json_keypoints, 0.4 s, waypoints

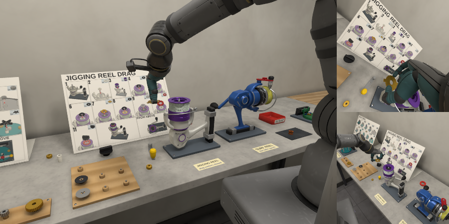R 429 300 204, 0 1 -100, 100 -5 0, 17, tips 14 18 91, 14 58 92, 5 36 57. Base. Camera -198 400 390, 92 -22 -33, -23 -97 -1
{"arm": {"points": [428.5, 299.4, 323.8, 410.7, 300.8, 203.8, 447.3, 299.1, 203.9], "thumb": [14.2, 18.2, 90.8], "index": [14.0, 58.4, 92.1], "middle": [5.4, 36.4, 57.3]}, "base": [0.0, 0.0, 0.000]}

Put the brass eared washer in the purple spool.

{"arm": {"points": [462.8, 214.5, 336.7, 452.1, 217.0, 216.7, 473.7, 212.0, 216.7], "thumb": [13.8, 19.9, 89.7], "index": [14.3, 53.8, 90.6], "middle": [5.4, 36.4, 57.2]}}
